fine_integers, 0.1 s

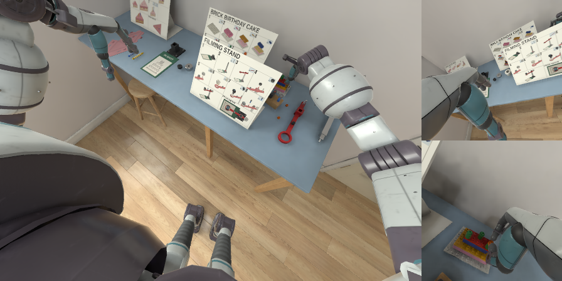R 921 -205 80, 7 7 -100, 96 -29 5, 0, tips 24 43 133, 27 71 136, 9 55 79. L 493 449 347, 0 0 -100, -100 0 0, 119, tips 21 14 152, 30 -130 154, 6 -130 154. Base. Camera 162 19 678, 39 13 -91, 31 -95 0
92113,-20493,7950,-25108,-18641,-1517,35,2382,4251,13346,2723,7111,13597,901,5542,7916,49284,44893,34662,22214,-22206,-1,11900,2139,1351,15194,2994,-12960,15360,579,-13011,15448,0,0,0

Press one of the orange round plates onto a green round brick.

92115,-20490,7090,-25108,-18640,-1492,0,2506,5234,12874,2897,6139,13085,899,5544,7907,49326,44886,34656,22200,-22193,-14,11900,2137,1351,15194,2995,-12958,15360,579,-13010,15448,4,12,0
